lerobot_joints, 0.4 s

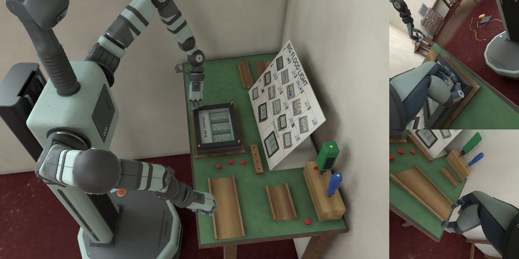R joints 139 27 15 133 19 29 -19, 445 -200 891, 0 1 -100, 99 12 0, 23, tips 12 14 104, 13 64 105, 5 37 62, -9 34 55. L joints 134 37 -16 113 -21 -31 -116, 366 289 838, 0 0 -100, -4 100 0, 1, tips 15 -27 90, 16 -46 92, 6 -37 57, -8 -35 51. Torso joints 711. Base. Camera 536 -674 1869, -12 63 -77, 99 9 -8
{"right_j1.pos": 138.6, "right_j2.pos": 27.1, "right_j3.pos": 15.5, "right_j4.pos": 132.9, "right_j5.pos": 18.9, "right_j6.pos": 28.6, "right_j7.pos": -19.0, "right_grip.pos": 29, "right_thumb_x.pos": 12.1, "right_thumb_y.pos": 14.3, "right_thumb_z.pos": 104.0, "right_index_x.pos": 13.0, "right_index_y.pos": 63.8, "right_index_z.pos": 105.2, "right_middle_x.pos": 5.4, "right_middle_y.pos": 36.5, "right_middle_z.pos": 62.0, "right_ring_x.pos": -8.7, "right_ring_y.pos": 33.5, "right_ring_z.pos": 55.2, "left_j1.pos": 133.9, "left_j2.pos": 37.5, "left_j3.pos": -16.0, "left_j4.pos": 113.3, "left_j5.pos": -21.3, "left_j6.pos": -31.2, "left_j7.pos": -116.4, "left_grip.pos": 2, "left_thumb_x.pos": 14.8, "left_thumb_y.pos": -27.2, "left_thumb_z.pos": 90.4, "left_index_x.pos": 16.3, "left_index_y.pos": -45.5, "left_index_z.pos": 91.8, "left_middle_x.pos": 5.6, "left_middle_y.pos": -36.7, "left_middle_z.pos": 57.5, "left_ring_x.pos": -8.2, "left_ring_y.pos": -34.7, "left_ring_z.pos": 51.1, "t1.pos": 711.0, "forward.pos": 0.0, "left.pos": 0.0, "turn_left.pos": 0.0}

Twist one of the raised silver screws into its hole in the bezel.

{"right_j1.pos": 138.6, "right_j2.pos": 27.1, "right_j3.pos": 15.5, "right_j4.pos": 133.0, "right_j5.pos": 18.9, "right_j6.pos": 28.6, "right_j7.pos": -19.0, "right_grip.pos": 29, "right_thumb_x.pos": 12.9, "right_thumb_y.pos": 13.9, "right_thumb_z.pos": 104.3, "right_index_x.pos": 13.1, "right_index_y.pos": 63.6, "right_index_z.pos": 105.2, "right_middle_x.pos": 5.4, "right_middle_y.pos": 36.5, "right_middle_z.pos": 61.7, "right_ring_x.pos": -8.7, "right_ring_y.pos": 33.5, "right_ring_z.pos": 54.9, "left_j1.pos": 134.0, "left_j2.pos": 37.5, "left_j3.pos": -16.1, "left_j4.pos": 113.3, "left_j5.pos": -21.3, "left_j6.pos": -31.3, "left_j7.pos": -116.4, "left_grip.pos": 15, "left_thumb_x.pos": 14.8, "left_thumb_y.pos": -21.4, "left_thumb_z.pos": 90.3, "left_index_x.pos": 15.3, "left_index_y.pos": -54.6, "left_index_z.pos": 91.7, "left_middle_x.pos": 5.6, "left_middle_y.pos": -36.7, "left_middle_z.pos": 59.5, "left_ring_x.pos": -8.2, "left_ring_y.pos": -34.2, "left_ring_z.pos": 53.1, "t1.pos": 711.0, "forward.pos": 0.1, "left.pos": 0.1, "turn_left.pos": 0.0}
